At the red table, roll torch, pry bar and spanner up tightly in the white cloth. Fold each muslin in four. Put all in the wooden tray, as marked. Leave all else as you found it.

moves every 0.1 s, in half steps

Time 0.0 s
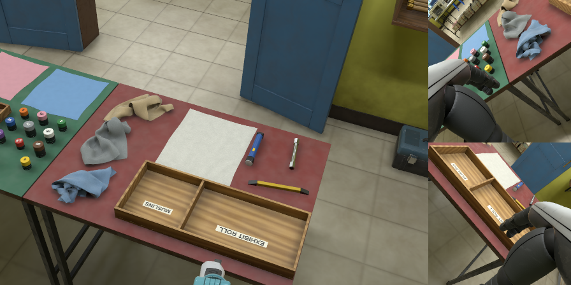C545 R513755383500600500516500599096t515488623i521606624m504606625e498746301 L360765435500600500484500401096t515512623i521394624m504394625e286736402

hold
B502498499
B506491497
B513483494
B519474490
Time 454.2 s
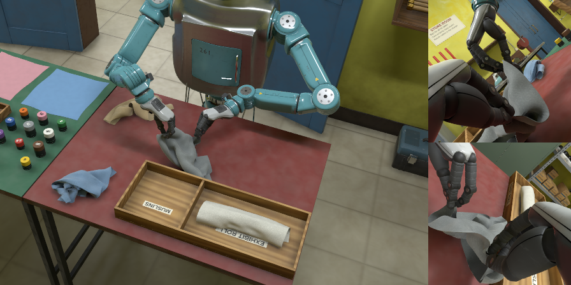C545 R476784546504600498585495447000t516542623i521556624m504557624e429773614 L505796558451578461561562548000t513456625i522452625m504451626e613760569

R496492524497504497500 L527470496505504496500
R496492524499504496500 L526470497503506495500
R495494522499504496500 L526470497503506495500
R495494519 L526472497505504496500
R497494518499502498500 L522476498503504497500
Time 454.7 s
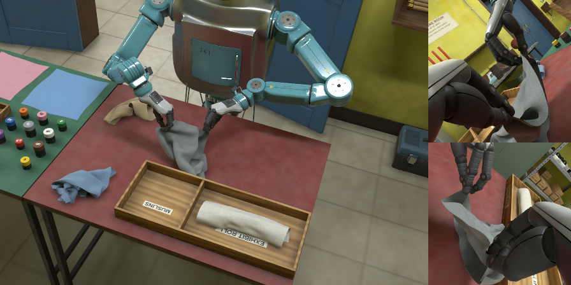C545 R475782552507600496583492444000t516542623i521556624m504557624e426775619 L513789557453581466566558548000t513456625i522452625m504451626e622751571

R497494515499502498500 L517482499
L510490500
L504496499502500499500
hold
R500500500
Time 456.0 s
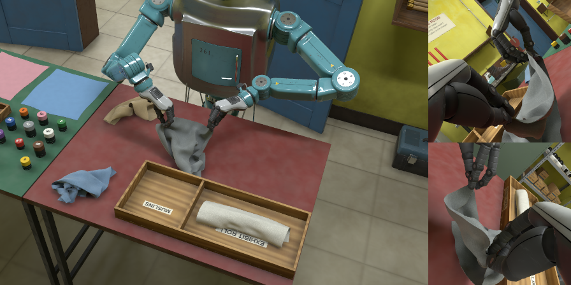C545 R475779554507600495582491443000t516542623i521556624m504557624e425776620 L516784556454583468569556546000t513456625i522452625m504451626e626745572

R511470507500502500500 L520466489502510496500e527454511
R512466506500504500500 L521462488502510496500e527450514
R514464504 L523460484502510496500
R514466504500502500500 L523460484502510496500
R512466506500502500500 L523460484503508497500
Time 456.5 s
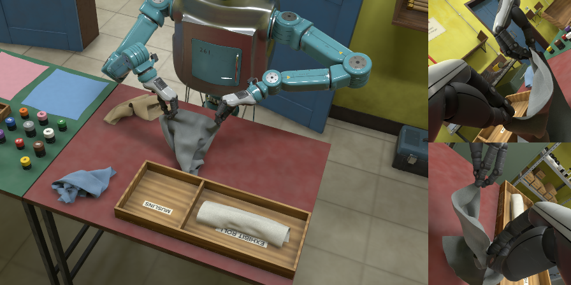C545 R479771555507600495580491441000t516542623i521556624m504557624e426772616 L522774552454585474574553541000t513456625i522452625m504451626e633734577

R512464506500504500500 L521460485503508497500
R514462504 L521458485502510496500
R515460503500502500500 L520456484502510493500
R514456502500502500500 L519452482502508493500
R514452499e503466475 L516450482503508495500
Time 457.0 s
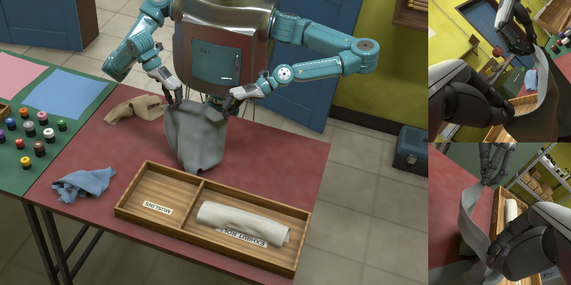C545 R482760556507600495579491439000t516542623i521556624m504557624e428766610 L527762548456587479580549536000t513455625i522452625m504450626e637722582

R515450496500502500500e496456475 L515448480505508493500
R516448495500502500500e498454476 L515444477504508492500e499458511
R515448493e506456475 L515442480504508492500e502476509
R516448495500502500500e502454478 L516444482504508492500e499484506
R516448495e498448481 L515446480502508493500e496486501
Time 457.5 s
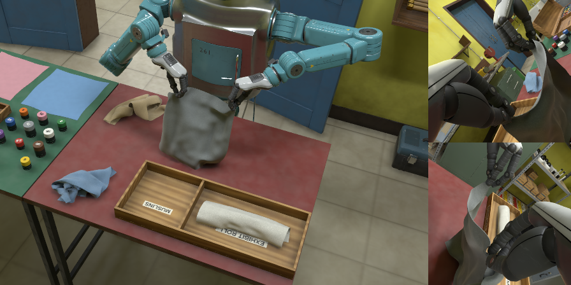C545 R486746555506600495578492438000t516542623i521556624m504557624e428754604 L532748543461591485585542531000t513455625i522452625m504450626e638713584

R516446495499502498500e502448480 L512446480502508493500
R516446495499502498500 L514444479504508492500
R516450495 L515446480504508492500
R513452494e507454487 L512450483502508493500
R512458496500502500500e499452493 L510458487502506496500
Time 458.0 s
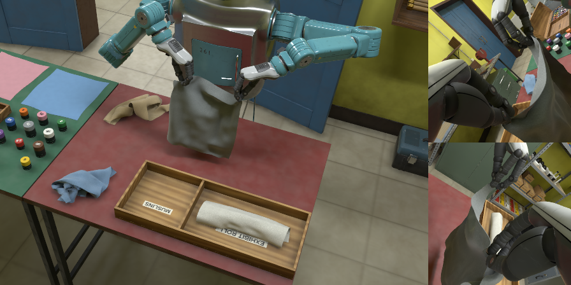C545 R490733553507600494577491437000t516542623i521556624m504557624e430742599 L535734538466593490590536526000t512455625i522453625m504450627e635709583

R507466497e499460496 L508464488502506496500
R506482498 L507480492
L502494496
hold
hold
